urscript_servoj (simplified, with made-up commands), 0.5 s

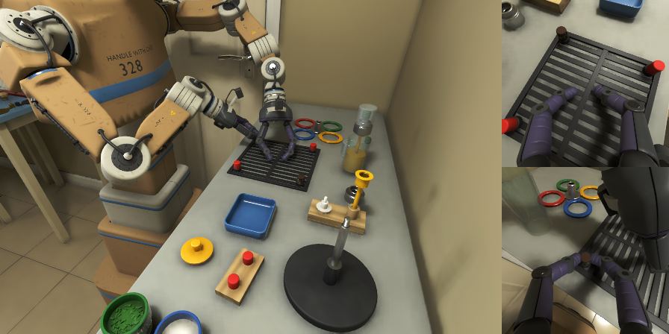R joints 43 13 -62 115 -36 -80 174, 443 3 26, 73 32 -60, 41 -91 0, 10, tips 0 -13 145, 0 13 146. L joints 99 -7 -125 58 -21 21 -167, 521 -91 18, 19 -58 -79, -95 -31 0, 24, tips 0 21 146, 0 -20 146. Torso joints 447. Camera 590 -701 398, -19 80 -56, 97 23 0
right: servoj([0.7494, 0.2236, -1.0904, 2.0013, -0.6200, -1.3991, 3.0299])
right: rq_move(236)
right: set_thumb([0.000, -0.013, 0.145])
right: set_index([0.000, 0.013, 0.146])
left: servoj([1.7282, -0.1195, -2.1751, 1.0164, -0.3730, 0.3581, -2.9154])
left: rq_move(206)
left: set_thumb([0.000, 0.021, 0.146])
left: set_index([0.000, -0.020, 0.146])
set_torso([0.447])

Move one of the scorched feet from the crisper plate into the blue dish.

right: servoj([0.6044, 0.1265, -0.8838, 2.0518, -0.6102, -1.4853, 2.7807])
right: rq_move(255)
right: set_thumb([0.000, 0.028, 0.114])
right: set_index([0.000, -0.040, 0.096])
left: servoj([1.7270, -0.1207, -2.1763, 1.0159, -0.3735, 0.3572, -2.9162])
left: rq_move(201)
left: set_thumb([0.000, 0.023, 0.147])
left: set_index([0.000, -0.021, 0.147])
